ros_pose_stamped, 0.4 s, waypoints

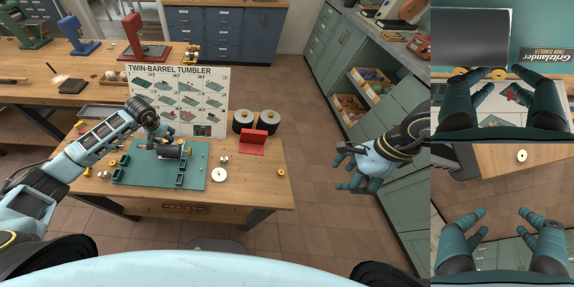R 332 -343 175, 0 0 -100, 98 -21 0, 52, tips 19 -34 131, 19 34 131, -19 34 131, -19 -34 131. L 524 259 42, 27 0 -96, -1 100 0, 30, tips 19 22 131, 19 -24 132, -19 -22 131, -19 22 131. Base. Camera 127 4 582, 58 5 -81, 8 -100 0
right_pose: {position: {x: 0.3320, y: -0.3431, z: 0.1747}, orientation: {x: -0.776, y: -0.630, z: -0.001, w: 0.001}}
right_gripper: {position: 0.0521}
right_thumb: {thumb_x: 0.0186, thumb_y: -0.0339, thumb_z: 0.1306}
right_index: {index_x: 0.0186, index_y: 0.0344, index_z: 0.1313}
right_middle: {middle_x: -0.0186, middle_y: 0.0342, middle_z: 0.1314}
right_ring: {ring_x: -0.0186, ring_y: -0.0338, ring_z: 0.1312}
left_pose: {position: {x: 0.5242, y: 0.2591, z: 0.0421}, orientation: {x: -0.003, y: 0.991, z: 0.001, w: 0.135}}
left_gripper: {position: 0.0301}
left_thumb: {thumb_x: 0.0188, thumb_y: 0.0221, thumb_z: 0.1309}
left_index: {index_x: 0.0186, index_y: -0.0243, index_z: 0.1316}
left_middle: {middle_x: -0.0186, middle_y: -0.0217, middle_z: 0.1309}
left_ring: {ring_x: -0.0186, ring_y: 0.0219, ring_z: 0.1309}
base: {forward: 0.0000, left: 0.0000, turn_left: 0.000}

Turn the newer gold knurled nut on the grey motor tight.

right_pose: {position: {x: 0.3315, y: -0.3422, z: 0.1752}, orientation: {x: -0.776, y: -0.630, z: -0.001, w: -0.001}}
right_gripper: {position: 0.0524}
right_thumb: {thumb_x: 0.0186, thumb_y: -0.0335, thumb_z: 0.1301}
right_index: {index_x: 0.0186, index_y: 0.0344, index_z: 0.1309}
right_middle: {middle_x: -0.0186, middle_y: 0.0341, middle_z: 0.1314}
right_ring: {ring_x: -0.0186, ring_y: -0.0337, ring_z: 0.1307}
left_pose: {position: {x: 0.5535, y: 0.2501, z: 0.0416}, orientation: {x: -0.003, y: 0.991, z: 0.000, w: 0.134}}
left_gripper: {position: 0.0282}
left_thumb: {thumb_x: 0.0188, thumb_y: 0.0220, thumb_z: 0.1309}
left_index: {index_x: 0.0186, index_y: -0.0225, index_z: 0.1311}
left_middle: {middle_x: -0.0186, middle_y: -0.0214, middle_z: 0.1307}
left_ring: {ring_x: -0.0186, ring_y: 0.0215, ring_z: 0.1308}
base: {forward: -0.0003, left: 0.0002, turn_left: 0.000}
